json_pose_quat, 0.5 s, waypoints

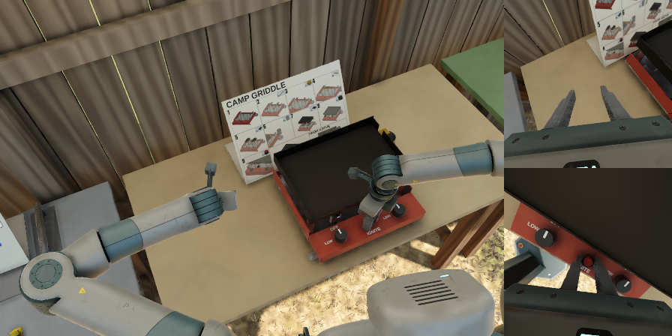R 515 -109 76, -1 0 -100, 70 -71 0, 27. L 567 339 192, 57 0 -82, -1 -100 0, 59. Base. Camera -78 222 1239, 58 1 -82, -6 -100 -5
{"right": {"position": [0.515, -0.109, 0.076], "rotation": [0.000, 0.925, 0.381, -0.004], "gripper": 0.027}, "left": {"position": [0.567, 0.339, 0.192], "rotation": [0.001, -0.954, 0.003, -0.301], "gripper": 0.059}, "base": [0.000, 0.000, 0.000]}

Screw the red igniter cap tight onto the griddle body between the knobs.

{"right": {"position": [0.518, -0.106, 0.075], "rotation": [-0.002, 0.972, -0.234, 0.000], "gripper": 0.023}, "left": {"position": [0.568, 0.340, 0.192], "rotation": [0.001, -0.954, 0.003, -0.300]}}
